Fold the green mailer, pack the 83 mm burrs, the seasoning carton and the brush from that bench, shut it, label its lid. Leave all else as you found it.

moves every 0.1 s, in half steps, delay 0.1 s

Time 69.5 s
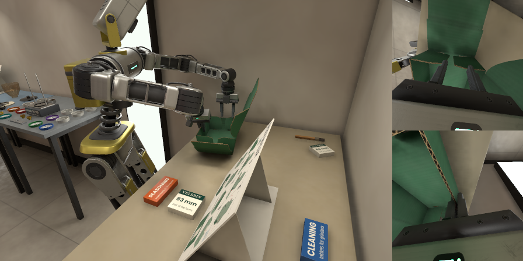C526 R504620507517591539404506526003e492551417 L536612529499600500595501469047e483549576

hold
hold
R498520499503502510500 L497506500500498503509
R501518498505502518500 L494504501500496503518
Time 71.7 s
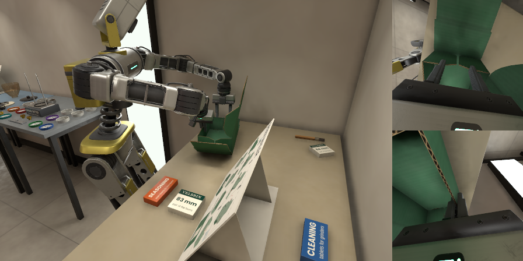C526 R505620507510590541404499527003e492551415 L531613530499600500596501471056e480550579

hold
R502502501
R502502501500500500500
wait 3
R502502501500500500522
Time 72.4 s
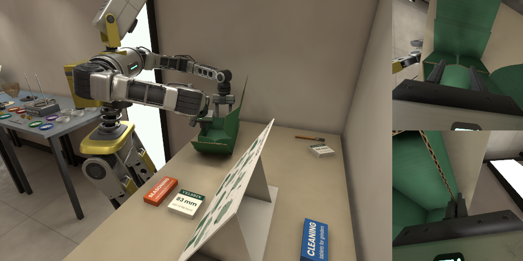C526 R505620507510590542404498526003e492551415 L531614530499600500596501471055e480550579

hold
R504502501
hold
hold
hold
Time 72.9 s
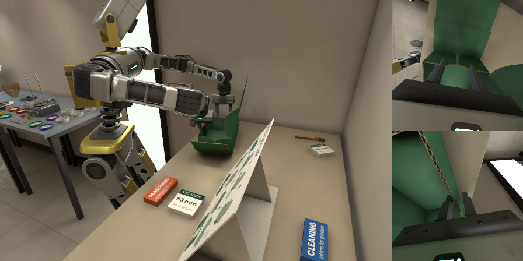C526 R505620507510590542404498526025e492551415 L532614530500600500596500471055e480550579

R501492498
R491452489500502500500
R484416477497506500540
R487406459494514501540
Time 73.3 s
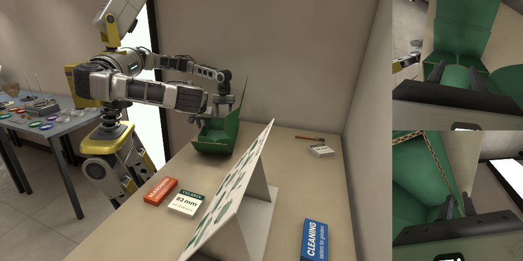C526 R503613505511590541404499528025e493548413 L532614530500600500596500471055e480550579

R494418447492526504540e501438457
R497444434487542508516e498448464
R500466427483552507500e496458471
R501474422481556509500e493464471
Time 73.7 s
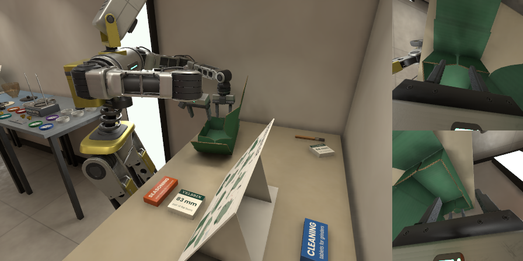C526 R501597492517594531414499550080e493536405 L532614530500600500596500471055e480550579

R502474421481556509500e493466475
R502476421484556508500e490470469
R502478421486558510500e489474468
R508482420491558509500
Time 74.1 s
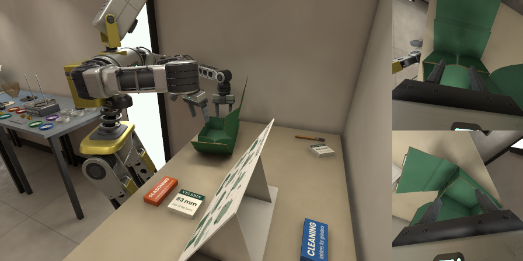C526 R501591474520597511443503582080e491528398 L532614530500600500596500471055e480550579

R514486424501558508505
R523494428513556506500
R532500434521552505500
R537506440530550502500
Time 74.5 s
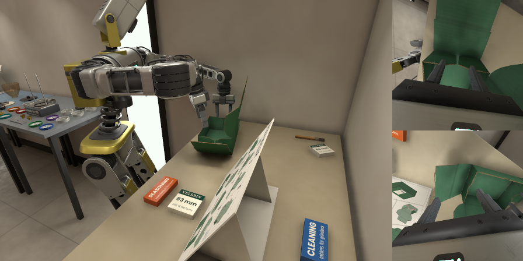C526 R504588457519598507483496599085e486527385 L532614530500600500596500471055e480550579

R540508443534548500500
R542508444534546500500e436524424
R539508452533542499500e441518441
R525506471518524498500
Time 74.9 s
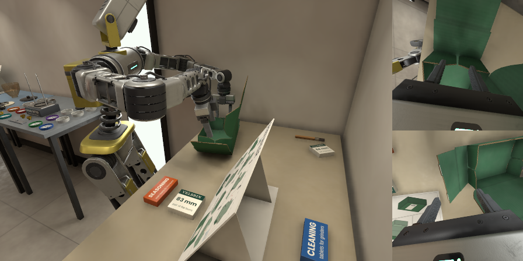C526 R513589445524594525519470594085e473532367 L532614530500600500596500471055e479550579

R510504492504506501500
hold
hold
hold
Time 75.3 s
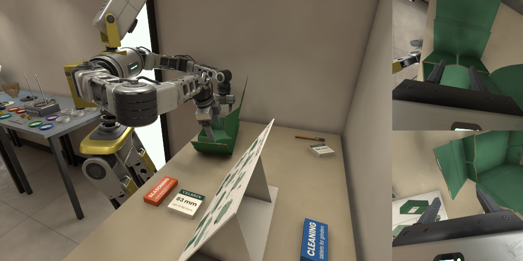C526 R514589442526592528525466590085e469534362 L532614530500600500596500471055e480550579

hold
hold
R505502503
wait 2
R504506501500500500495
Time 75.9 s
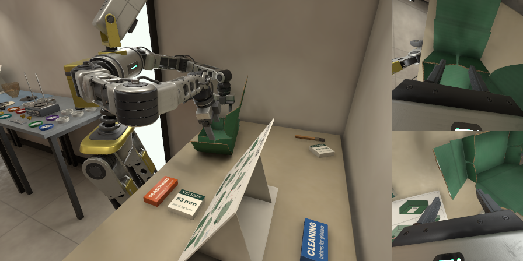C526 R514589443526592528525466591085e469534363 L532614530500600500596500471055e480550579

R508532510506500499500
R511558520510500500500
R511564522510500500500
R510560527510500497500
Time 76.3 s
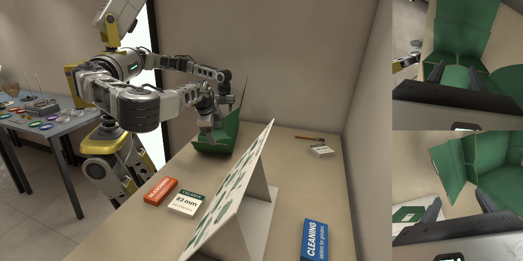C526 R516597445527591532525461589080e470538363 L532614530500600500596500471055e480550579

R511556530507500497500
R513544534506500499500
R517508546506500499500e526506528
R519472557504500498500
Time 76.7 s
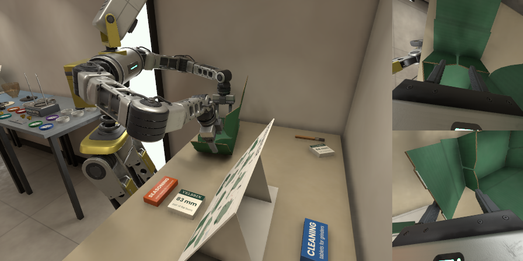C526 R518608452528589537524456587080e472545367 L532614530500600500596500471055e480550579

R521458561498500499500
R521462561493500503500
R521472561492500504500
R521482561490500503500
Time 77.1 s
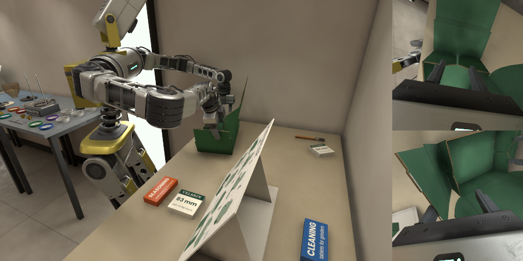C526 R522599466528589535524458587080e481542377 L532614530500600500596500471055e480550579

R519490560490500503500e536486567
R519496557493500503500e530488565
R517500549494500501500e523490555
R515504542494500501500
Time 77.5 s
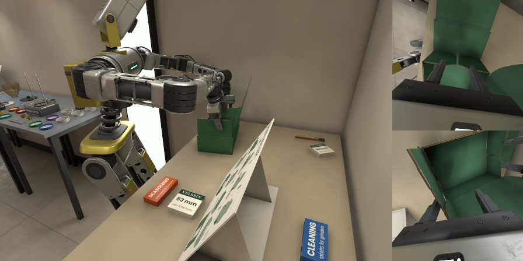C526 R525597478526592529525465590081e489539392 L532613530500600500596500471056e479550579

R514508539495500504500
R513516541497498505500
R514524539495498507500
R511530532493498507500
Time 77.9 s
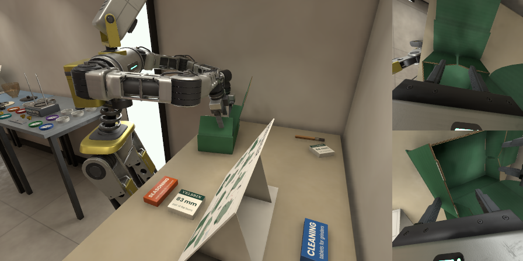C526 R527598485523595523526471592081e492539403 L532613531500600500596500471056e479550579

R510532527491498509500
R508536523493498510500
R506538516492498511500
R505538511492498511500
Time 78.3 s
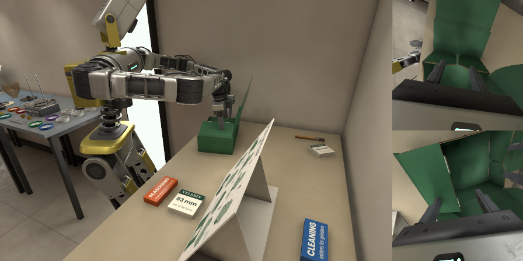C526 R528605490516598516527480594081e494541414 L532613530500600500596500471056e480550579

R505532506490500510500
R503526502491500506500
R503518502494500501500
hold
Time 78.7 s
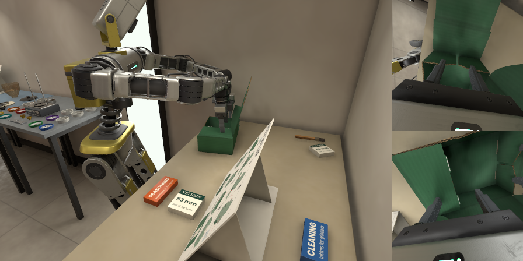C526 R529609491510599508527489596081e494544422 L532613530500600500596500471056e479550579

R503508500502500501500
hold
hold
R499512484496500502460
R495514469490500503460
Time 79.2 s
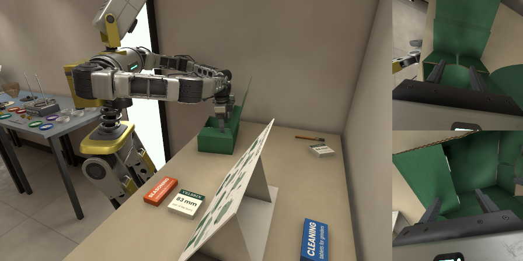C526 R529610491510599507527490596080e493544423 L532613530500600500596500471056e479550579

R494514464489500505460
R494512467487502505473
R497510473481502506500
R499510484477500508500
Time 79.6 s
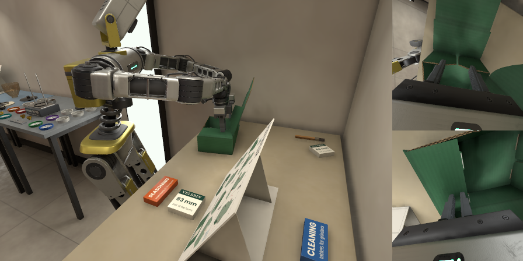C526 R527611484507600497527501596014e494543421 L532613530500600500596500471056e479550579

R496504475476500510500e499488526
R491500457477500508540
R491500447484500506540
R492504453495500504540
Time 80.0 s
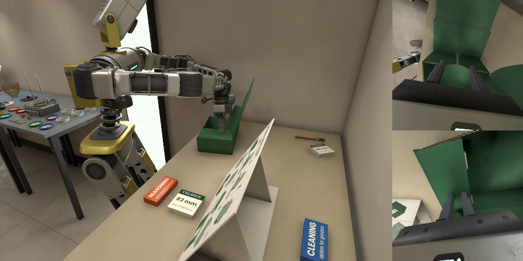C526 R525610478502598481527518595035e494541426 L532613530500600500596500471056e480550579

R497510473504500501540
R500516483508502499537
R502524497521500495500
R504528498527500492493
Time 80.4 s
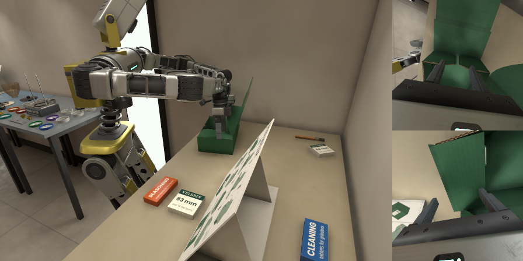C526 R524611474504599487527511596097e494541417 L532613531500600500596500471056e480550579

R503530502523502494500
R506532509516502499480
R508534510504500501500
R505536503493500503490
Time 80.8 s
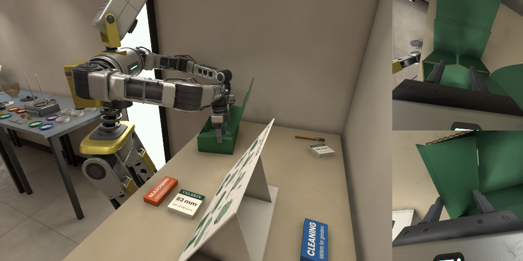C526 R524616475508600503527495596070e493545409 L532613531500600500596500471056e480550579

R503540500490500503500
R502540497490500503487e499510522
R500540490490500503500
R500538490492500504482
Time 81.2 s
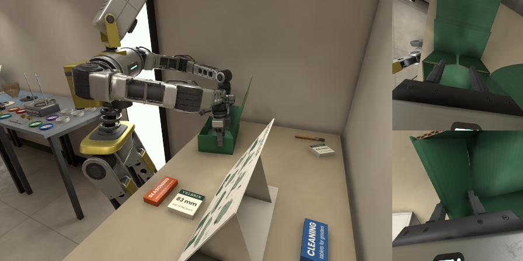C526 R524623475507600496527501596048e493548413 L532613531500600500596500471057e480550579

R499536487
R501536496499500502490
R499526492504500501469
R497522493511500498500
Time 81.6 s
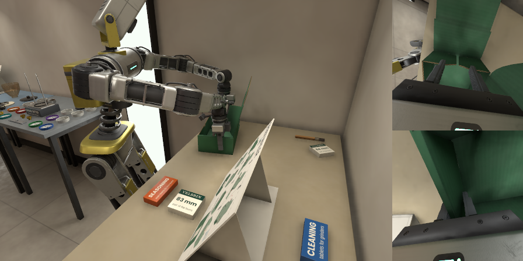C526 R524627472507600496527502596022e492550413 L532613530500600500596500471057e480550579

R499522494508500499500
R500520500506502502500
R500522500503502502500
R500522500498502503500
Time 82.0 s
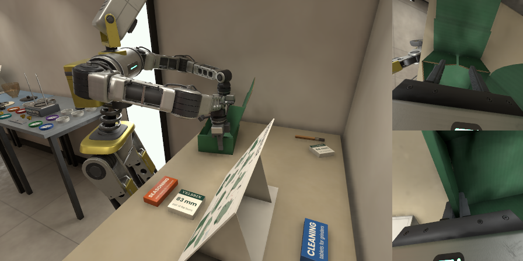C526 R523627471508600499527499596009e492550408 L532613530500600500596500471057e480550579

hold
hold
R501526498498502496507
R503530500496502488500
R504534498494502481500
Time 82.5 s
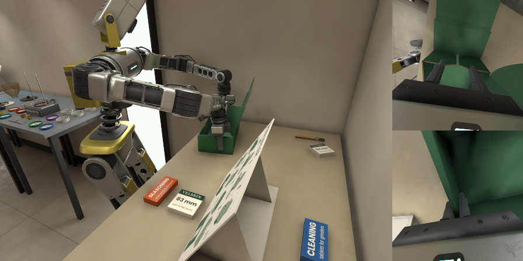C526 R523627471508600498526500596010e492550409 L532613530500600500596500471057e480550579

R503534500494502484500
R501536498496502485500e500506510
R500538500496502488500e499510512
R500540500
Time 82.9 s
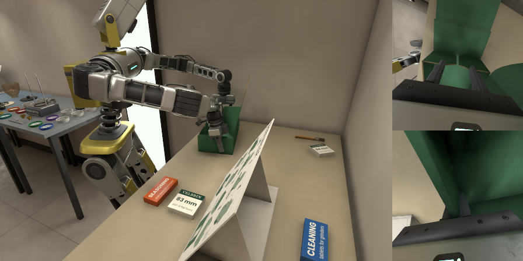C526 R524630470522597494527500596010e492550410 L532613530500600500596500471056e480550579

R497542500498500499500
R497542500
R497538500
R497528500
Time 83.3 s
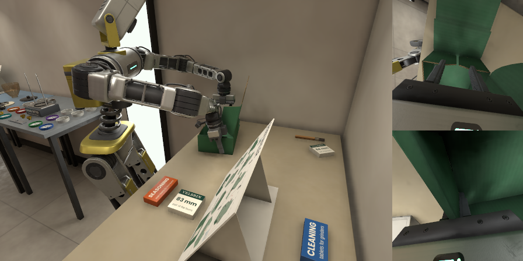C526 R525631470524597494527500596009e492550411 L532613530500600500596500471056e480550579

R497516500
R497514500 L499526502
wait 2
R497514500498500499504
hold
R497522500
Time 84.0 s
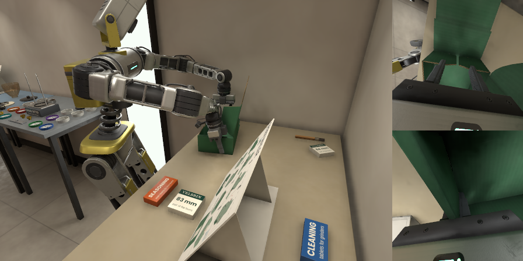C526 R524631470524597494527500596009e492550410 L532613530500600500596500471056e480550579

R497528500
R497536500
R497544500
hold
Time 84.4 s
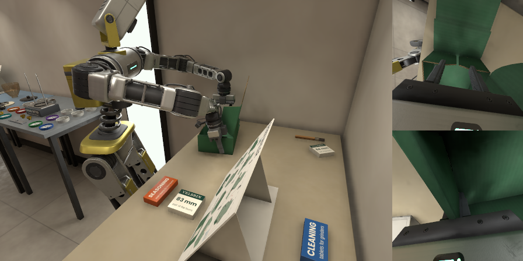C526 R524631470524597494527500596009e492550410 L532613530500600500596500471056e480550579

hold
R497530500
R497516500
R497514500
hold
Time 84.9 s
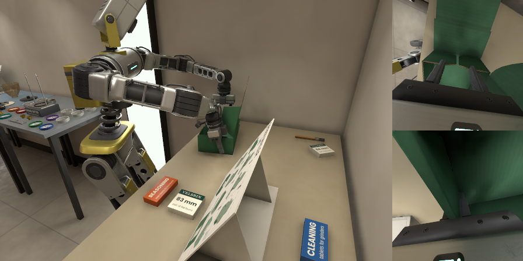C526 R524631470524597494527500596009e492551410 L532613530500600500596500471056e480550579

hold
R497520500498500496506
R497528500
R497534500497500493500
R497542500e498514510
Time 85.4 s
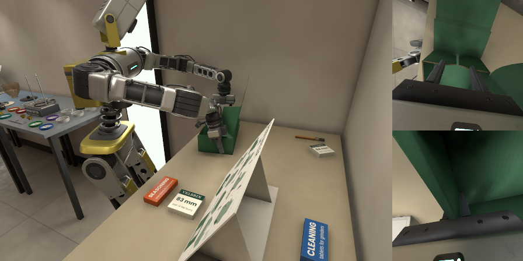C526 R524631470524597494527500596009e492551410 L532613530500600500596500471056e480550579

R497546500
R497550500497500493506
hold
R497550500
hold
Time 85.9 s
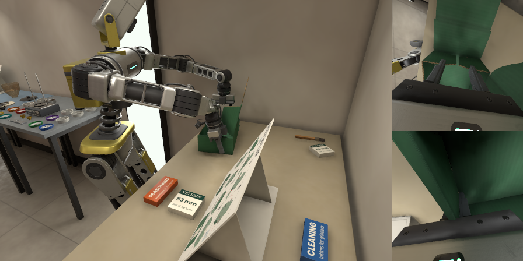C526 R525631470525597494527499596009e492550411 L532613530500600500596500471056e480550579

hold
R497540500498500496500
R497530500498500499506
R497520500
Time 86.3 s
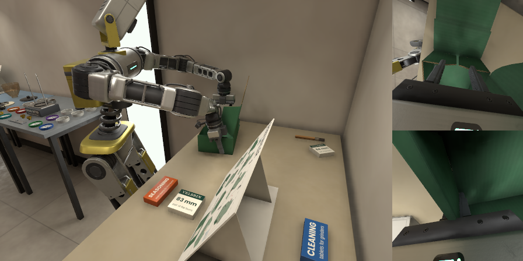C526 R525631470525597493527500596009e492550411 L532613530500600500596500471056e480550579

R497512500
R496510502500500500500
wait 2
R497510500
hold
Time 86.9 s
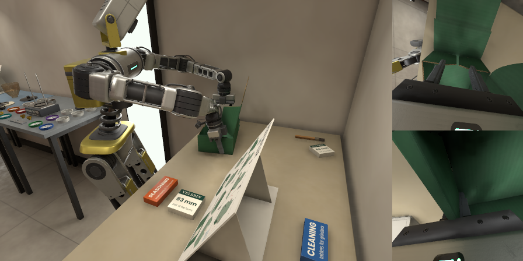C526 R524631470524597493527500596009e492550410 L532613530500600500596500471056e480550579

hold
R497504500498500499505 L499488504500492503500
R497500500 L499456509499484502500
R496498495 L499452509497470498500
R495498489 L496472509496458495539
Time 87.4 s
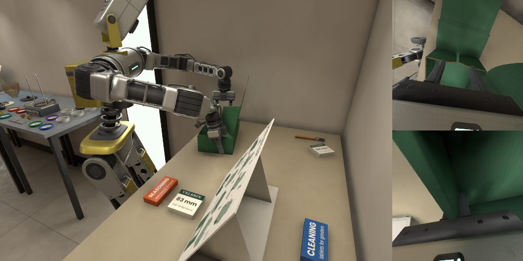C526 R524631470524597493527500596009e492550410 L532608531499600499598501480056e479549580

R492502477498502499500 L492492501495454494500
R485502465 L487498491495454494500
R478502451500502500500e493488454 L483500476496454495500
R473502442500504500500 L481502465495454497500
